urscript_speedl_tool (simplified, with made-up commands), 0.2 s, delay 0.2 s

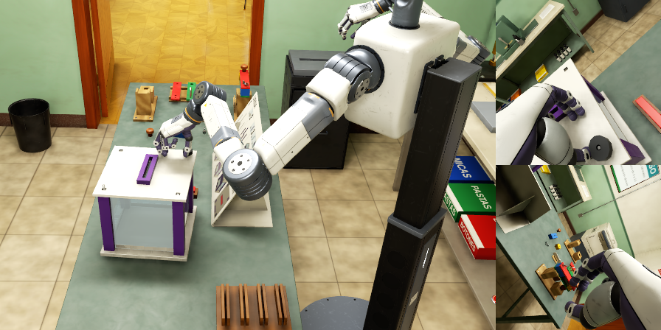R 398 710 1978, -25 90 36, -95 -15 -28, 22, tips 15 28 124, 24 65 125, 6 66 125, -10 41 66, -21 39 59. L -171 892 1430, 1 100 0, 100 -1 -9, 46, tips 11 -15 124, 24 -76 126, 7 -76 125, -10 -40 66, -21 -39 59. Base. Camera 1134, 3 54 84, 100 -5 0

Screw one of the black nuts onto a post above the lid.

right: speedl(in_tool([0.000, 0.000, 0.000, 0.00, 0.00, 0.00]), a=5)
right: rq_move(196)
right: set_thumb([0.000, 0.000, 0.000])
right: set_index([0.000, 0.000, 0.000])
right: set_middle([0.000, 0.000, 0.000])
right: set_ring([0.000, 0.000, 0.000])
right: set_little([0.000, 0.000, 0.000])
left: speedl(in_tool([0.068, 0.002, 0.001, 0.00, 0.00, 0.00]), a=5)
left: rq_move(150)
left: set_thumb([0.015, -0.004, 0.003])
left: set_index([0.000, 0.000, 0.000])
left: set_middle([0.000, 0.000, 0.000])
left: set_ring([0.000, 0.000, 0.000])
left: set_little([0.000, 0.000, 0.000])
set_base([0.000, 0.000, 0.00])
